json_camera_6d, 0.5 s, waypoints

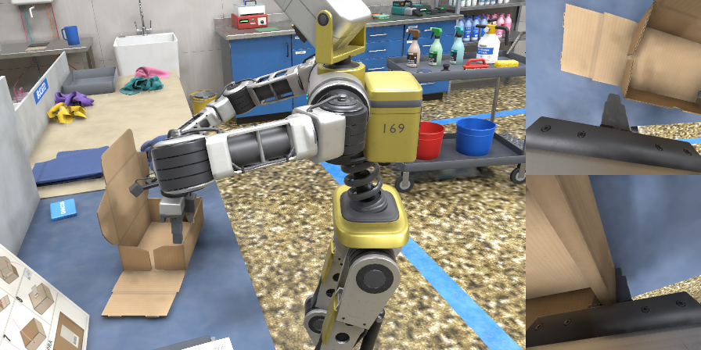R -211 122 1379, 33 87 37, 6 -41 91, 9. L -199 146 1091, -3 90 43, 5 -43 90, 0. Base. Camera 703, -5 -90 -42
{"right": {"position": [-0.211, 0.122, 1.379], "rotation": [-0.940, 0.282, 0.190, 0.062, -0.409, 0.910], "gripper": 0.009}, "left": {"position": [-0.199, 0.146, 1.091], "rotation": [-0.998, -0.050, 0.029, 0.048, -0.431, 0.901], "gripper": 0.000}, "base": [0.000, 0.000, 0.000]}

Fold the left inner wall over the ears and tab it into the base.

{"right": {"position": [-0.209, 0.119, 1.383], "rotation": [-0.936, 0.318, 0.152, 0.067, -0.263, 0.962], "gripper": 0.007}, "left": {"position": [-0.167, 0.227, 1.032], "rotation": [-0.909, -0.369, -0.194, 0.041, -0.544, 0.838], "gripper": 0.000}, "base": [0.000, 0.000, 0.000]}
